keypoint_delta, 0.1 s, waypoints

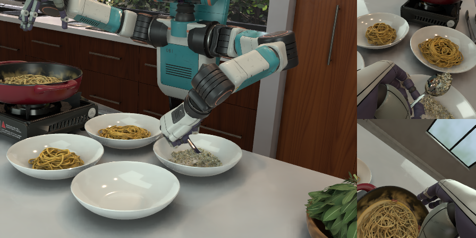R -364 183 1304, 0 100 0, -71 0 -71, 93, tips 15 -10 122, 21 103 119, 4 105 123, -13 105 119, -28 101 98. L 29 411 1072, 24 77 60, 95 -30 1, 0, tips 18 -32 105, 20 -49 107, 6 -31 90, -9 -33 100, -18 -32 71. Camera 490, 2 32 95, 100 -5 0

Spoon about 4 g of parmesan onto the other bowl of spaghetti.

R500501500499499501500500500 L453499534513502490513502495t499499499i501504498m499496507r501504495l500500500
